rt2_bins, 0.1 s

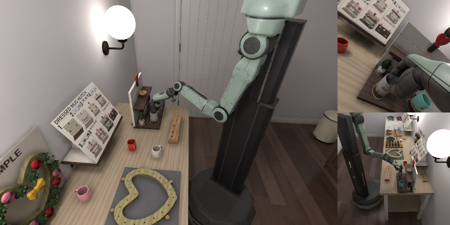R 152 -559 136, 9 -17 -98, 48 -86 19, 17, tips 20 38 149, 31 74 150, 8 74 150, -13 49 80. Base. Camera 913 240 896, -61 -54 -58, -66 75 -1

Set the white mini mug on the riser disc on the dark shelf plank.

0 132 132 133 128 128 128 216 128 128 128 128 128 128 128 128 128 128 128 128 128 128 128
